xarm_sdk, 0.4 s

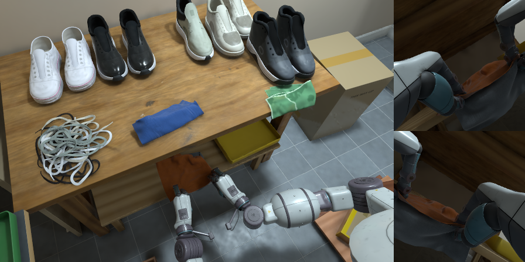R 756 50 374, 77 11 -62, 62 9 78, 0, tips 21 43 153, 29 61 155, 5 65 155. L 755 208 373, 76 -15 -63, -62 12 -77, 0, tips 18 -47 152, 30 -59 154, 6 -67 153. Base. Camera 342 345 1495, 50 -25 -83, -43 -90 1
right.set_servo_cartesian([756.2, 49.7, 374.4, 128.6, 0.0, 98.0])
right.set_gripper_position(0)
right.move_thumb(21.2, 42.9, 153.1)
right.move_index(29.5, 61.5, 154.5)
right.move_middle(5.3, 64.9, 155.2)
left.set_servo_cartesian([754.7, 208.3, 372.8, -129.3, 0.0, -101.1])
left.set_gripper_position(0)
left.move_thumb(17.7, -46.6, 152.0)
left.move_index(30.0, -59.4, 153.9)
left.move_middle(5.7, -67.4, 152.7)
base.move(0.0, 0.0, 0.0)

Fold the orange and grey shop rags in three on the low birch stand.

right.set_servo_cartesian([756.1, 49.3, 371.4, 128.9, -0.1, 97.9])
right.set_gripper_position(3)
right.move_thumb(23.0, 61.9, 147.1)
right.move_index(28.6, 49.0, 149.7)
right.move_middle(6.2, 56.9, 151.2)
left.set_servo_cartesian([754.1, 208.9, 372.9, -128.9, -0.3, -101.1])
left.move_thumb(22.6, -54.7, 148.8)
left.move_index(29.0, -56.4, 151.9)
left.move_middle(5.7, -70.4, 152.7)
base.move(-0.2, 0.0, 0.0)
